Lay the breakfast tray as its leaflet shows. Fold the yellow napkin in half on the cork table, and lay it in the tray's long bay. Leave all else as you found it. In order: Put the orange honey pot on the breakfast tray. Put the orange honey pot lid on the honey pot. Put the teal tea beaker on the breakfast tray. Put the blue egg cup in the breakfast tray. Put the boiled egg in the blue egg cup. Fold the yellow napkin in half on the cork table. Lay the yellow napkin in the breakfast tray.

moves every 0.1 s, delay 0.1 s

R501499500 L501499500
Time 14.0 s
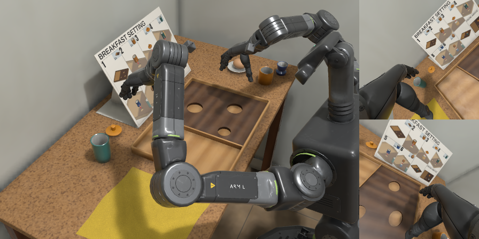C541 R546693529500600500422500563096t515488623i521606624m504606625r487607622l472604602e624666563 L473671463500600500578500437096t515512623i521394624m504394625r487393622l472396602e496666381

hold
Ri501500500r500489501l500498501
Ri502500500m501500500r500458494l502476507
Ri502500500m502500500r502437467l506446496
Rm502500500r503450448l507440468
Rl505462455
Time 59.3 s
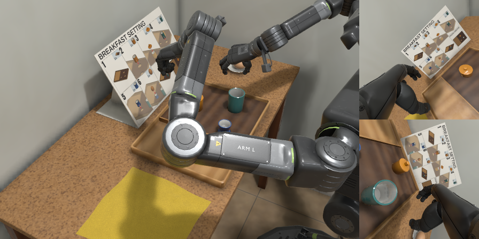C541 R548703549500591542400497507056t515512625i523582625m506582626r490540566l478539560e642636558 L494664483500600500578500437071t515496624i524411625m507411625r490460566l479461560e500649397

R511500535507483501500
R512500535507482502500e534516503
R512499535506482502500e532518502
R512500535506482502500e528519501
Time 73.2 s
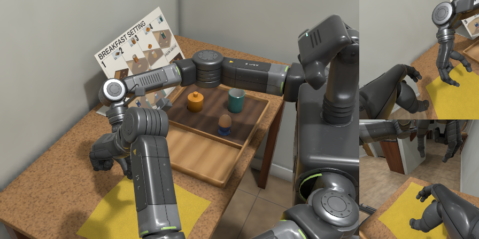C541 R471701427555581483469500405054t515513625i524581626m506581625r490540566l479539560e518665494 L461674399500600500586500449057t515489624i524418625m506417626r490460566l479461560e499656317

R476520498506506517500e500497499 L518521499500520500500t500494500i500504500m500504500r500500499l500500499
R476520498506506517500 L518522499500520500500t500502500i500499500m500499500r500500501l500500501
R477521498507506517500 L518522499500520500500i500499500m500499500
R477521498507506517500 L518521499500520500500
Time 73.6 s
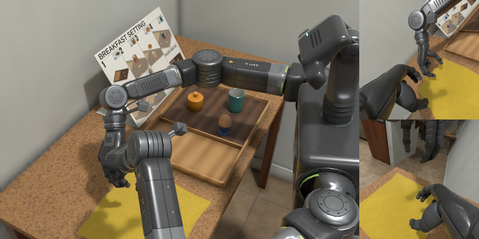C541 R460710426533593487462501408054t515512625i524581626m506581625r490540566l479539560e518664494 L468683398499600500568500427051t515486624i524420625m506420625r490460566l479461559e503663311

R477520498507506517500 L518521499501520499500
R479520497507506517500 L518521499501519499500
R481520497506505515500 L518521499500519500500e509509490
R486519498505504512500 L518521499500520500500
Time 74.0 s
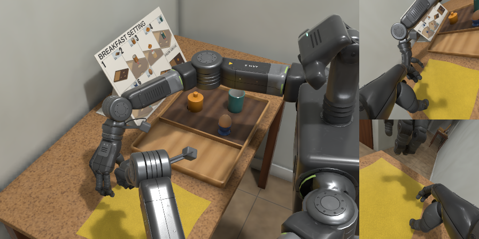C541 R450719425510599495454500411054t515512625i524581626m506581625r490540566l479539560e518665493 L475692398500600500545500411054t515488624i524419625m506419625r490460566l479461560e507668306

R492516500504503509500 L518521499500520500500
R498510500 L518522499500520500500
L518521499500520500500
L518521499500520500500
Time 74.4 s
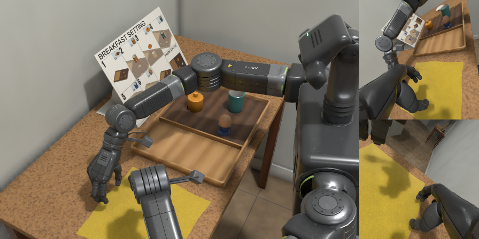C541 R446725424500600499451499413054t515512625i524581626m506581625r490540566l479539560e518667492 L482701397499600500518500402054t515488624i524419625m506419625r490460566l479461560e510672303

L518521499500520500500
L518521499500520500500
L517521499500520500500
L517521499500520500500
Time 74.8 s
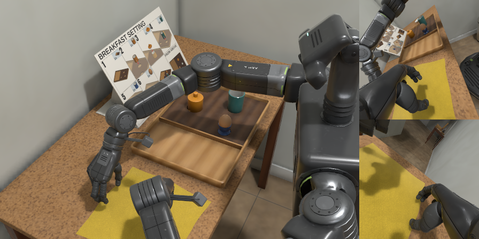C541 R446725424500600499451499413054t515512624i524581626m506581625r490540566l479539560e518667493 L489710396499600501490500401054t515488624i524419625m506419625r490460566l479461560e512677302

L517522499500520500500
L517522499500519499500
R501499501 L516521499500518499500
L512518500500514500500e497506505
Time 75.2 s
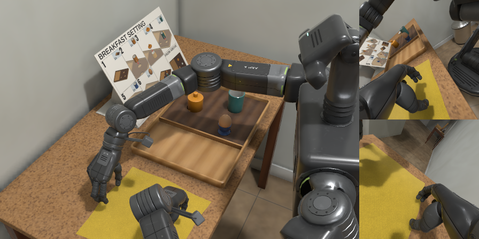C541 R446725424500600499451499413054t515512625i524581626m506581625r490540566l479539560e518667493 L495720396500600501463501407054t515488624i524419625m506419625r490460566l479461560e512681304

Re499497499 L507515500499510501500
L503509501500506500500
L502502501500502500500
hold
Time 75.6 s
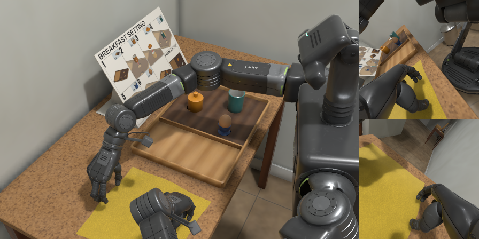C541 R446725425500600499451499413054t515512624i524581626m506581625r490540566l479539560e518666493 L498726396500600501451501413054t515488624i524419625m506419625r490460566l479461560e512683305

hold
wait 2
L500499501
L500499502
hold
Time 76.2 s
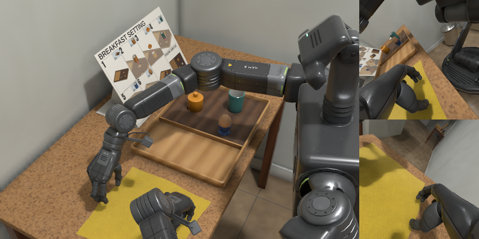C541 R446725424500600499451499413054t515512625i524581626m506581625r490540566l479539560e518666492 L497725396500600501451501413054t515488624i524419625m506419625r490460566l479461560e512683305

hold
hold
R501505500 L501505501
R500511500 L501511501
R500515500 L501515501
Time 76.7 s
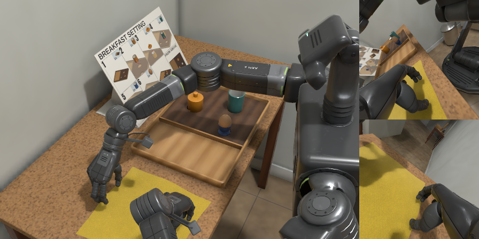C541 R446727424500600499451499413054t515512624i524581626m506581625r490540566l479539560e518666492 L497727396500600501451501413054t515488624i524419625m506419625r490460566l479461560e511684305

R500513500 L501514500
R501508500 L501509500
hold
hold
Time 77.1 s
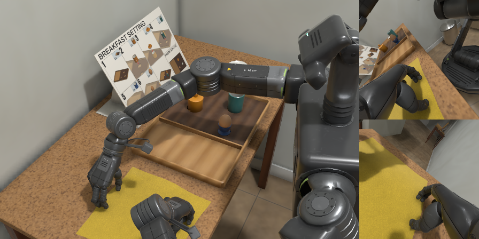C541 R446731424500600499451499413054t515512624i524581626m506581625r490540566l479539560e518669491 L497731396500600501451501413054t515488624i524419625m506419625r490460566l479461560e512686306

hold
Rt500506500i500494500m500495500 L501501500t500494500i500506500m500506500
R501500501t500512500i500489500m500489500 Lt500489500i500511500m500511500
Ri500488500m500488500 Lt500488500i500512500m500512500
Rt500511500i500494500m500495500 L501501500t500489500i500507500m500505500
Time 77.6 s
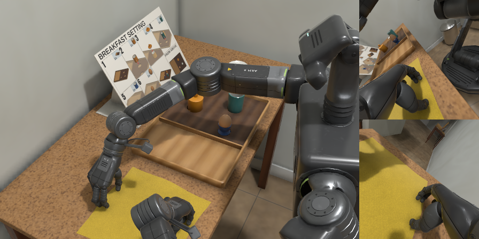C541 R446731424500600499451499413048t515514625i524576626m506577625r490540566l479539560e518669491 L497731396500600501451501413048t515486625i524421626m506424625r490460566l479461560e512686306

Rt500501500 Lt500496500i500499500m500503500
Rt501509498i499495499m500496499r500500499l500500499 Lt500495500
Rt501517496i499490498m500491498r500500497l500500497 Lt501495499i499506499m500503499r500500499l500500499
Rt502522495i499489497m500489497 Lt501487497i499510498m500506498r500500497l500500497
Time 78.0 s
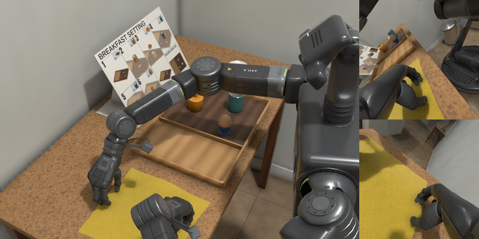C541 R446731424500600499451500413036t515518625i524569626m506571625r490540566l479539560e518669491 L497731396500600501451501413036t515479625i524425626m506431625r490460566l479461560e512686306

Rt501518496i499491498m500492498r500500497l501500497 L501501501t502480494i499515497m499509497l501500497
Rt500506499r500500497l501500497 Lt502480495m499508498r500500497
Rt499498502i500499501m500499501r500500497 Lt501490497r500500497l501499497
Rt499494502r500500497l500500498 Lt500500501i500502500m500501500
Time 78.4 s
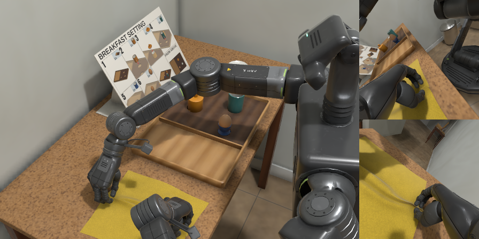C541 R446732424500600499451499413003t517540620i523557623m506559622r490540562l479539556e518670491 L497732396500600501451501413008t516461620i523437623m506440623r490460563l479461557e512686306

Rt499495502r500501497l500500498 Lt499505502i500500501m501500501r500500497l500500498
R501498501t499489503i501511502m500509502r500500505l500500504 Lt499507503m501499502r500500497l500500498
Ri501511501 Lt499507503i500499502
R501498501t500491501l500500504 Lm500499501r500499499l500499499
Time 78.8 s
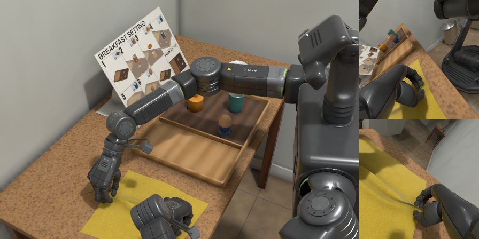C541 R446731424500600499451499413013t515533623i523560625m506562624r490540560l479539554e518670491 L497731396500600501451501413008t516463622i523439624m506441624r490460560l479460554e512686306

Rt500493500i500503500l500500502 Lm500500501r500499501l500499501
Rr500500501 L501499501i501500500m500501500r500499502l500500502
Rt500499500l500500501 Lr500500503
Rt500501500 Lt500499500l501501502
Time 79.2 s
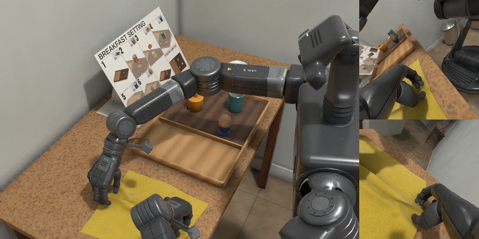C541 R446731424500600499451499413029t515524624i524568625m506568625r490540565l479539559e518669491 L497731396500600501451501413013t515467624i523440625m506440625r490459560l478459554e512686306

Lm500501500
hold
Rt500501500 Lt500501500
L501499499r500500501l500500501
R501499500i500499500m500499500 L501499498
Rt500505500i500495500m500495500 L501499498t500496499i500502500m500502500
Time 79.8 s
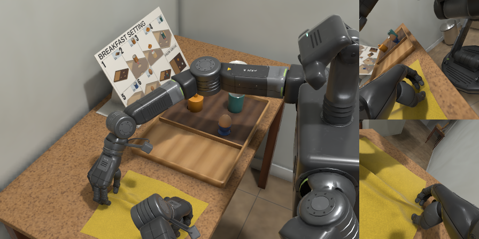C541 R445731424500600499451499413029t515525624i524568625m506568625r490540566l479539559e518669491 L497731396500600501451501413012t515467624i524440625m506442625r490459562l479460556e512686306

Lt500491498i499504499m500504499r500499498l500499498
R501499500i500495500m500495500 Lt501491498i499504499r500500497
Rt500505500i500495500m500495500 Lt501493498i499504499m500503499l501499498
Ri500495500m500495500 Lm499503499r499500497l500499498
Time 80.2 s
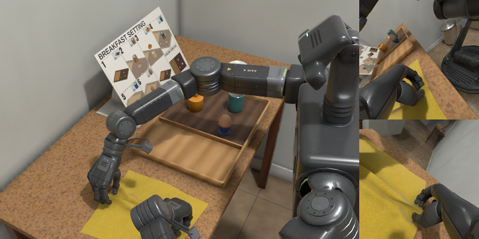C541 R445731424500600499451499413020t515528624i524563625m506563625r490540566l479539559e518669491 L497731395500600501451501413002t516461622i523443624m506445624r490459561l478460555e512686305

Rt500504500i500495500m500495500 Lt500496499l500499498
Rt500505500i500495500m500495500 Li500502500r500499497l500500498
Rt500505500i500495500m500495500 Ll500499498
Rt500506500i500494500m500494500 Li500503499m500503499r500499498
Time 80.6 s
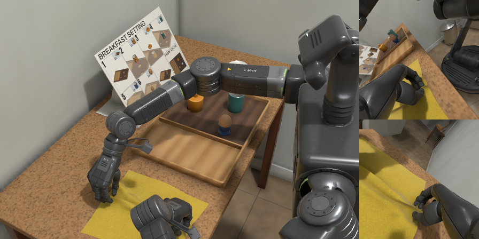C541 R445731424500600499451499413011t515532625i524557626m506557626r490540566l479539559e518669491 L497731395500600501451501413000t516460622i523444624m506446624r490459558l478459553e512686305

Rt500507500i500494500m500494500 Lt500495498
Rt500508499i500494499m500494499 Lr499499499l500500499
Rt500509499i500494498m500494499
Ri499498499m500498499
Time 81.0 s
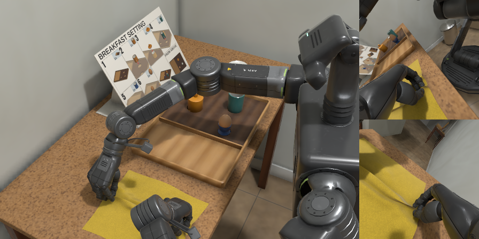C541 R445731424500600499451499413000t515536626i524551626m506551626r490540566l479539559e518669491 L497731395500600501451501413000t516460622i523444624m506446624r490458556l478458551e512686305

Rt500511497i498496499m499496498
Rt501515495i497493498m499494497r500500497l500500498
Rt501517494i498491497m499493496l501500497
Rr500500497
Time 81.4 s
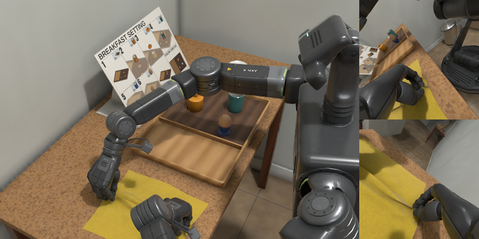C541 R445731424500600499451499413000t515537626i524551626m506550626r490540565l479539559e517669491 L497731395500600501451501413000t516460622i523445624m506446624r489457556l478458551e512686305

Rr500500497l501501497
Rr500500497
Rm499493496r500500497l500500498
Rr500500497l500500498
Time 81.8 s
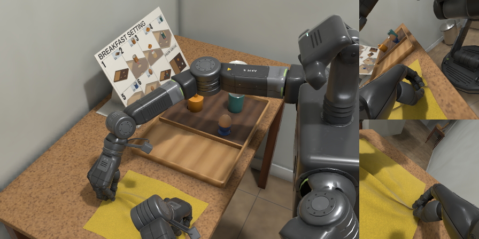C541 R445731424500600499451499413000t515536626i525549625m506550626r490540561l479540555e517669491 L497731395500600501451501413000t516460622i523445624m506446624r489457556l478458551e512686305

Rl500500498
Rr500501498l500501498
hold
R501499501l500501499
R500490499r499501499l500501499 L500489499
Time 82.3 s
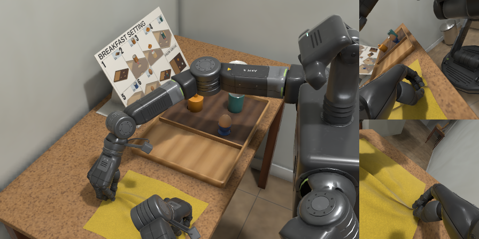C541 R445731424500600499451499413000t515536626i525549625m506550626r491540558l479541552e517669491 L497731395500600501451501413000t516460622i523445624m506446624r489457556l478458551e512686305

R499476497 L499475496
R497461494t502518494r499501499l500501499 L498462494
R497454493r500502499 L497456492t501495499
R497453492e497475490 L497453492
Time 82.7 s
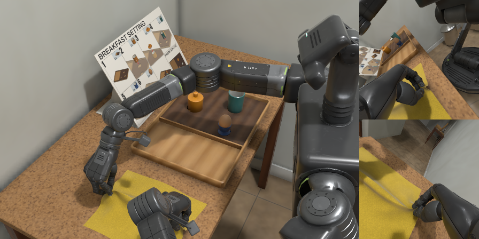C541 R444720422500600499451499413000t514537626i525549625m506550625r490541556l478542551e517665490 L496721393500600501451501413000t515459622i523445624m506446624r489457556l478458551e512683304

R497453492e497474488 L496453492
R496452492e498475486 L496453492m500503499
R496453493 L496454492i499503500
R498465495 L499465495t501495498
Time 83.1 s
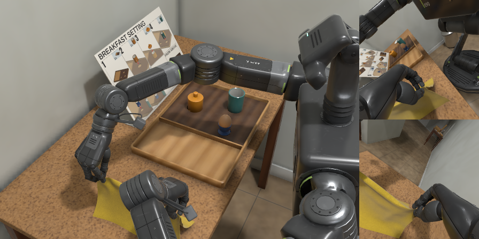C541 R442702419500600499451499413000t514537626i525549625m506550625r490543556l478542551e516655486 L494702390500600501451501413000t515459623i523444624m506446624r489457556l478458551e511675303

R501481499 L501481499i499504499m500504499
R504503506 L504502506t501494498
R507518512 L507518513
R510527518 L510527518i500504499
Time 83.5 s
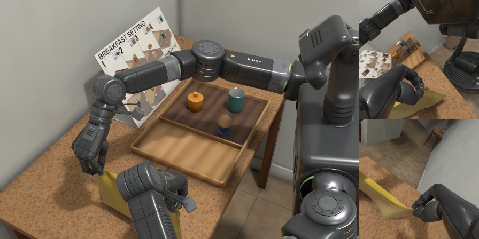C541 R443697419500600499451499413000t514537626i525549625m506550625r490543556l478542551e516651485 L495697390500600501451501413000t515460623i523445625m506447625r489457556l478458551e510672304

R512527520 L511527519e497510506
R512525521e507510523 L513526520t501493498e496509507
R513525520e507509522 L513526520m500504498
R512525520 L513525520
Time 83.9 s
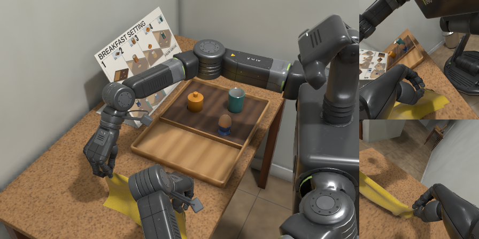C541 R447708427500600499451499413000t514537625i525548625m506550625r490543556l478542551e519656495 L499708398500600500451500413000t515459623i524446625m506447625r489457556l478458551e508677307

R511525520 L512524519t501493498
R510522519 L511522518
R511521517 L511521517
R510521516 L510521516i499504499
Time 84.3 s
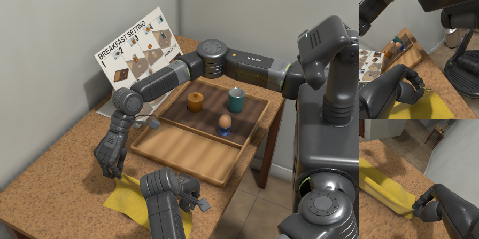C541 R451718434500600499451499413000t514537625i525548625m506550625r490543556l478542551e522661503 L503718405500600500451500413000t515459623i524446625m506447625r489457556l478458551e506682311

R510521516 L510521516
R509520516 L509520516
R509518516e508507511 L509518515m500505498
R509513515 L509513515t501492497
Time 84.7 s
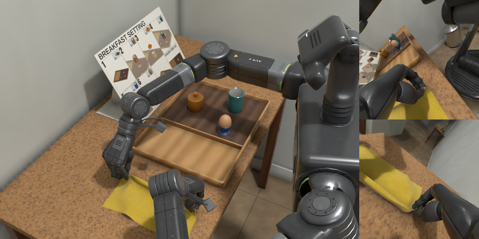C541 R455727441500600499451499413000t514537625i525548625m506550625r490543556l478542551e525666509 L507727412500600500451500413000t515459623i523446625m506447625r489457556l478458551e505688316

R509506515 L509506514i499504498
R508502512t502514496i498497499m500496498r500500501l501499501 L509502512t501495498i499503498m499503498r500500501l501501501
R506499509t501505497i500505500m500503499r500497503l501498503 L506500509t500501500i500498500m499497500r500500502l501503503
R504498507t501497499i500512501m500510500r500498506l501498507 L505498507t500508501i500493500m500492500r501502505l501502507
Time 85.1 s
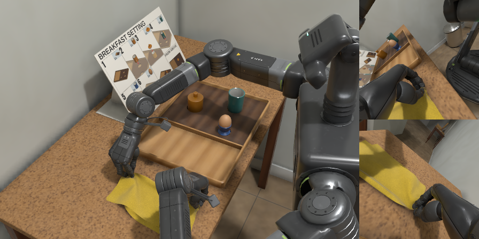C541 R458730446500600499451499413000t514537625i524549625m506550625r490543557l478541551e529667513 L510730417500600500451500413000t515459623i523446625m506447625r489458556l478459551e503690321

R504498506t501494499i500513501m500511500l500499504 L504498506t500509502i500493501m500492501r501502508l501502507
R504498505t500492500i499509498m500509500r500500503 L504498506
R504497505t500496500i499505499m500504500r500500502l500500502 L504497506r500500504l500500502
R504492505r500500502 L503492504t500501500m500499500l500500501
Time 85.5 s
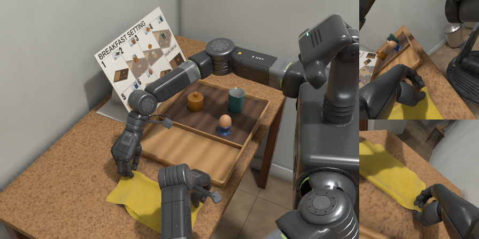C541 R459730449500600499451499413014t515532624i524561625m506562625r490541562l478540556e530667516 L511730420500600500451500413014t515468625i523439625m506439626r491460564l479461559e502691324

R503485504t500499500i500502500m500501500r500500502 L503485503r500500501
R502482501t500493500i500507500m500507500r500500502l500500501 L502483501500503500500t500505500i500495500m500495500
R500485498t500490500i500510500m500510500r500500502l500500501 L500485499500507500500t500511500i500489500m500489500
R500491497 L499490497500509500500
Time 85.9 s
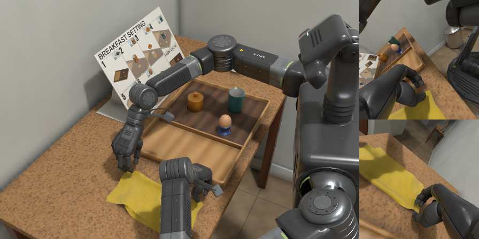C541 R460725450500600499451499413023t515528624i523566625m506566625r490540565l478540558e531665517 L512725421500600500449500414020t515471625i523436626m506435626r491460566l479461559e501689325

R499494497 L499494497500509500500
Rl501499501 L500498498500507500500
R500498499 L500499499
R501499499
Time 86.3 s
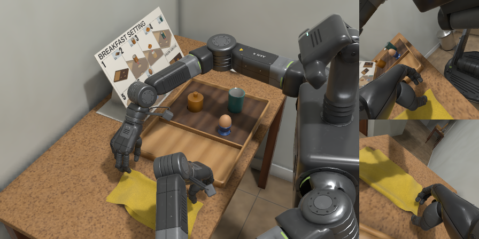C541 R459723449500600499451499413035t515522624i523572625m506572625r490541566l479539560e531664517 L511723420500600501440501420036t515479625i523428626m506427626r491460566l479461559e500688327

hold
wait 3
R501500499 L501500499
hold
hold
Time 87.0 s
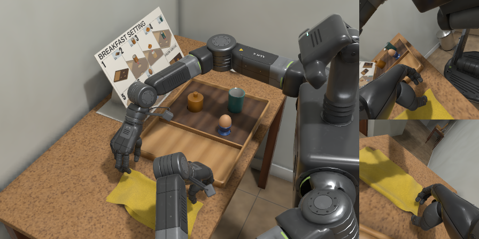C541 R459723449500600499451499413036t515522624i523572625m506572625r490540566l479539560e531664517 L511723420500600500440501420037t515479625i523428626m506427626r491460566l479461559e500688327

hold
R500506501e499500499 L496506499500501500500e500499499
R499512502500501500500 L492513499
R499515501 L492515499500501500500
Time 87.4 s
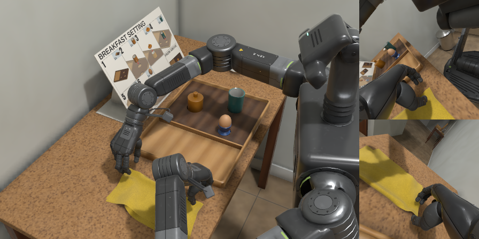C541 R459725449500600499451499413036t515522624i523572625m506572625r490540566l479539560e531664516 L510725420500600500439501421037t515479625i523428626m506427626r491460566l479461559e500688327

R500513500 L496513500
R501511500 L499511500
R501510501 L500510499
L499506497
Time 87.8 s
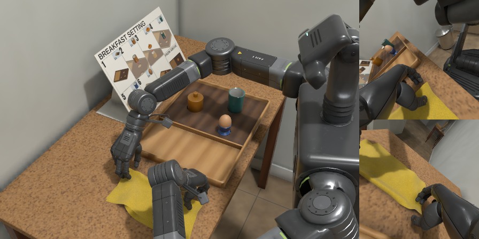C541 R459731449500600499451499413036t515522624i523572625m506572625r490540566l479539560e530667516 L508730419500600500439501421037t515479625i523428626m506427626r491460566l479461559e501690327

R501501500 L498502494
R501501500501501500500 L497502492
Ri501500500m500500501 L496501492
L495501492t501505501
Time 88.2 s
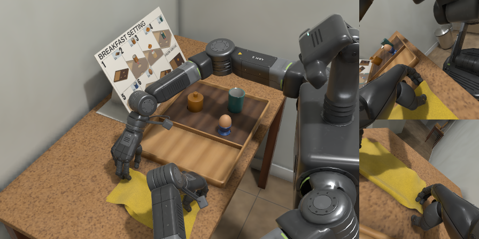C541 R459731449500600499450499413036t515522624i523572625m506572625r490540566l479539560e530668516 L507731418500600501439501421033t514475624i523428626m506427626r491460566l479461559e501691325

R501501500500500500500t500502500i500498500m500498500 L495501491t501500501i500503500m500503500
R500501500t500505500i500496500m500496500 L497501493t500498501i500506500m500505500
R500501499m500496500 L498501495t500498501m500505500
R499501497i500496500m500496500 L499501496t500498501i500506500m500506500
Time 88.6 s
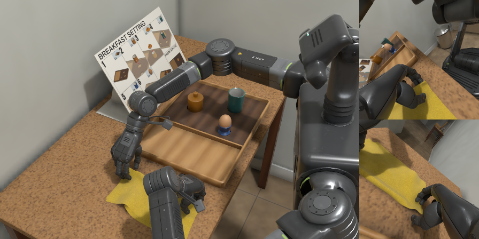C541 R458731449499600499450499414032t515523624i524570625m506569625r490540566l479539560e530668516 L505731415500600501439501421025t514471624i523432626m506431626r491460566l479461559e502690323

R499501496t500505500i500496500m500496500 L498501495t501497501i500506500m500506500
R499501496i500496500m500496500 L498501495i500506500m500506500
R499501496t500506500i500496501m500496501 L498502496t501497500i500507499m500506499
R499501496t500508499i500496500m500496500 L499501496t501497500i500506499m500506499
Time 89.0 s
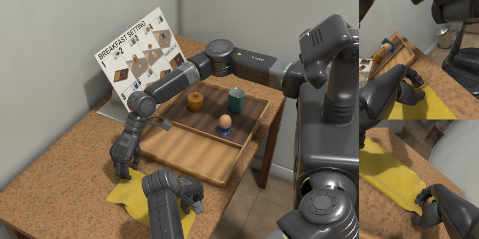C541 R458731448500600499450499414028t515523625i524565625m506565625r490540566l479539560e529668515 L505731414500600501438501421012t514465624i523439626m506438626r491460566l479461559e503690322

R499501496t500508499i500495500m500495500 L499501495t501497501i500506500m500505500
R499501496t500506499i500495500m500495500 L499500496m500505500
R499500496t500505500i500496500 L499500496t501498500i500505500m500505500
R499500496t500504500i500496500m500496500 L499500495t501496500i500507499m500506499
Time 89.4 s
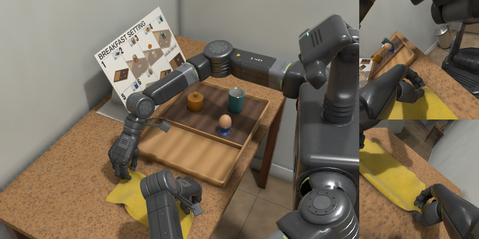C541 R457731446500600499450499414012t515531624i524558625m506558625r490540566l479539560e529668513 L504731412500600501439501421002t514460624i524444626m506443626r491460566l479461559e503690321

Rt500504500i500496500m500496500 L499500495t500495500i500507499m500506499
R500500497t500506500m500496501 Lt500494500i499503499m500506499
R500500498t500507499i500495500m500496500 Lt500497499i499503499m500503499
Rt500509499i500495500m500495500 Lt501492497i498506498m499505497l500500499
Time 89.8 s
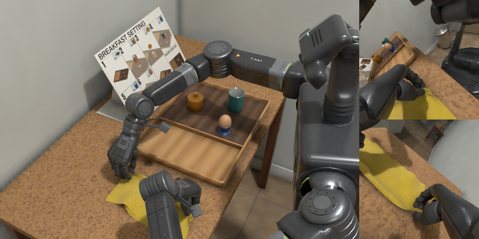C541 R456731445500600499450499414007t515532625i524554625m506553625r490540566l479539560e528668513 L503731411500600501439501421000t515460626i524446626m507445627r491460566l479461559e504689320

Rt500505499i500495500m500494500 Lt501487495i498509497m499508496r499500497l500500498
Ri500496499m500497500 L500501499t502484495i498509497m499509496l501500497
Rt501509498i499496499m500497499l500500499 Lr500500497l501499497
Rt501515496i498496498m499495497r500500497l500500498 Lr500500497
